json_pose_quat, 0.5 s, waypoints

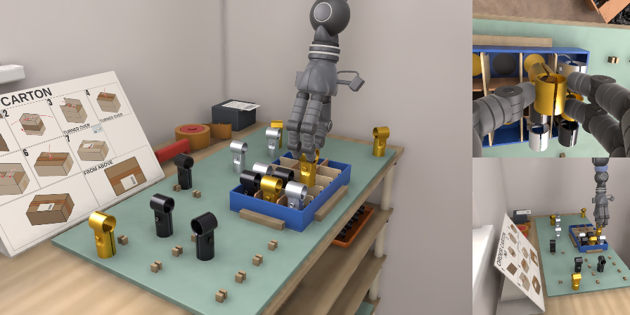R 229 -682 153, 24 3 -97, 96 11 24, 28, tips 0 -26 176, 15 24 178, -15 24 178. Base. Camera 949 -264 470, -70 -60 -38, -65 76 -1
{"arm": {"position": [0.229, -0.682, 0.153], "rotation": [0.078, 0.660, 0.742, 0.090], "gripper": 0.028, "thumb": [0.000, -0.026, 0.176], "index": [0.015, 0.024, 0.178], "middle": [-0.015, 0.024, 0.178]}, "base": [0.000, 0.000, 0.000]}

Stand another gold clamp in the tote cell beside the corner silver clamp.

{"arm": {"position": [0.230, -0.684, 0.115], "rotation": [0.082, 0.656, 0.745, 0.090], "gripper": 0.013, "thumb": [0.000, -0.014, 0.172], "index": [0.015, 0.015, 0.175], "middle": [-0.015, 0.014, 0.175]}}
